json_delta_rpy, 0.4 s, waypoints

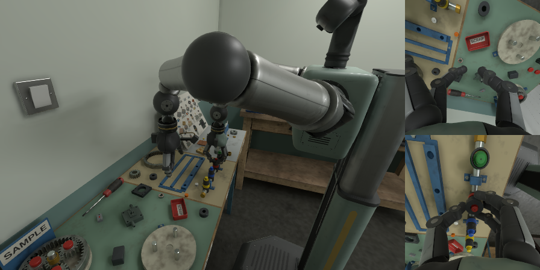R 423 82 74, 1 0 -100, -94 -34 -1, 27, tips 0 -20 144, 23 12 143, 0 25 147, -23 11 144. L 469 361 172, -1 0 -100, -43 90 1, 20, tips 0 19 145, 23 -102 129, 0 -18 147, -23 -102 129. Base. Camera 120 790 553, 43 -80 -42, -88 -48 3

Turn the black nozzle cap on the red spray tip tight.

{"right": {"position": {"x": -1.3, "y": -2.8, "z": 0.3}, "rotation": {"roll": 0.2, "pitch": -0.3, "yaw": -46.0}, "grip": 0.10, "thumb": {"thumb_x": 0.0, "thumb_y": 17.6, "thumb_z": -7.0}, "index": {"index_x": 0.0, "index_y": -1.6, "index_z": -0.5}, "middle": {"middle_x": 0.0, "middle_y": -19.0, "middle_z": -6.0}, "ring": {"ring_x": 0.0, "ring_y": -1.1, "ring_z": -0.3}}, "left": {"position": {"x": -0.8, "y": 0.0, "z": 0.5}, "thumb": {"thumb_x": 0.0, "thumb_y": 0.1, "thumb_z": -0.1}, "index": {"index_x": 0.0, "index_y": -0.4, "index_z": 0.3}, "middle": {"middle_x": 0.0, "middle_y": 0.0, "middle_z": -0.1}, "ring": {"ring_x": 0.0, "ring_y": -0.1, "ring_z": -0.1}}, "base": {"forward": 0.0, "left": -0.1, "turn_left": 0.0}}
